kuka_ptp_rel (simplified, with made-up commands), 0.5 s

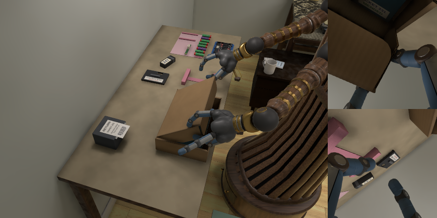R joints -16 -32 -3 111 -38 -38 50, 473 -205 916, 75 -13 -64, 63 -12 77, 40, tips 0 -30 179, 140 1 163, 0 30 179, -146 0 157. L joints 72 -26 -32 108 42 -66 -92, 580 252 978, 77 -31 -55, -41 42 -81, 35, tips 0 28 179, 153 0 151, 0 -27 179, -146 0 157. Torso joints 644. Base. Camera 692 925 1776, 0 -71 -71, -100 1 -1

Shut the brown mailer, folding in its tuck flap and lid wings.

R: SET_index({index_x 6.2, index_y -0.5, index_z -6.7})
L: PTP_REL {A1 -0.14, A2 0.03, A3 0.20, A4 -0.14, A5 0.54, A6 0.08, A7 -0.41}
L: GRIP(18.6)
L: SET_thumb({thumb_x 0.0, thumb_y -4.8, thumb_z -2.3})
L: SET_index({index_x -12.2, index_y -0.1, index_z 12.0})
L: SET_middle({middle_x -0.7, middle_y 4.4, middle_z -2.4})
L: SET_ring({ring_x 12.9, ring_y 0.0, ring_z 10.6})
